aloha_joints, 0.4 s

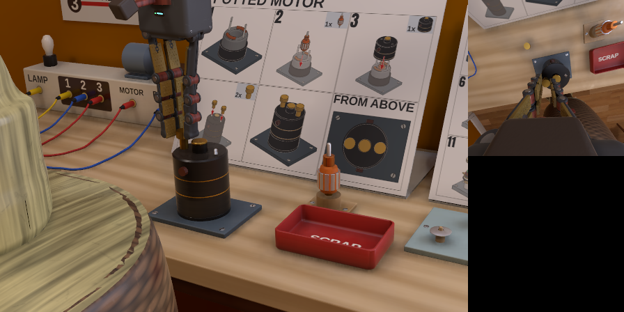R joints -9 -2 37 113 0 32 18, 435 66 134, -1 0 -100, -17 -99 0, 17. Torso joints 265. Camera -253 -459 411, 78 51 -36, 53 -85 -5
[-0.157, -0.037, 0.640, 1.976, 0.004, 0.567, 0.323, 0.13, 0.265]

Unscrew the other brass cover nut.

[-0.153, -0.041, 0.642, 1.977, 0.007, 0.563, -0.702, 0.10, 0.265]
